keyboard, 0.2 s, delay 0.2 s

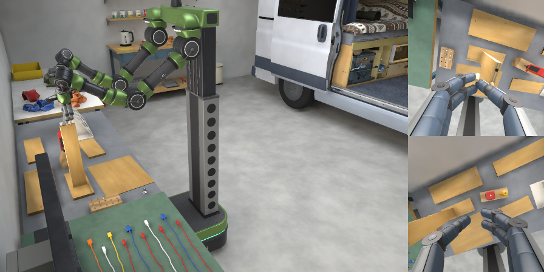R -815 594 1748, -19 97 -13, -22 9 97, 18, tips 0 -18 146, 12 17 147, -12 16 146. L -677 614 1492, 0 100 0, -63 0 78, 0, tips 0 8 145, 12 -9 147, -12 -4 145. Base. Camera 1045, 0 43 90, 100 1 0

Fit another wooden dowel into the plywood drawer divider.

L> a4 f7 w4 e1
